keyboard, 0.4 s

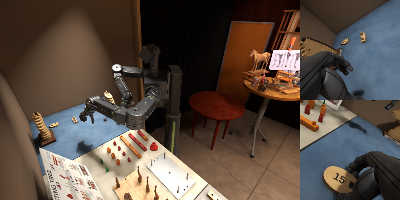R -237 776 996, 13 97 -21, -78 -3 -63, 39, tips 13 13 104, 20 65 105, 5 64 104, -8 34 53, -18 33 48. L -420 639 819, 0 100 0, 93 0 -37, 53, tips 12 -7 105, 20 -72 105, 5 -72 105, -8 -33 55, -18 -33 50. Base. Camera 789, -1 51 86, 100 2 0

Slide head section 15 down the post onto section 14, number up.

R> a1 r27 i1 l1 x15 thumb -1 -6 2 index 0 1 1 middle 0 0 1 ring 0 0 -1 little 1 0 -1 L> x1
